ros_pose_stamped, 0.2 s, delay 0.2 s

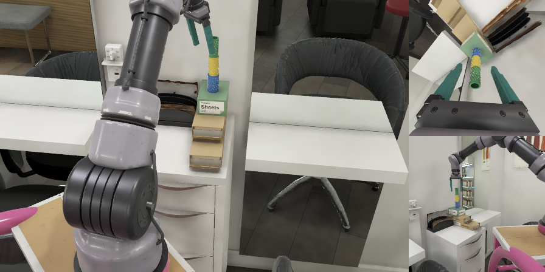R 784 386 316, 26 0 -97, 0 100 0, 70. Camera -1 -638 875, 50 65 -57, 79 -61 1
pose: {position: {x: 0.7839, y: 0.3863, z: 0.3163}, orientation: {x: -0.001, y: 0.991, z: 0.000, w: 0.132}}
gripper: {position: 0.0696}

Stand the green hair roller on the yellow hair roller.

pose: {position: {x: 0.7112, y: 0.3850, z: 0.3449}, orientation: {x: -0.001, y: 0.991, z: 0.000, w: 0.131}}
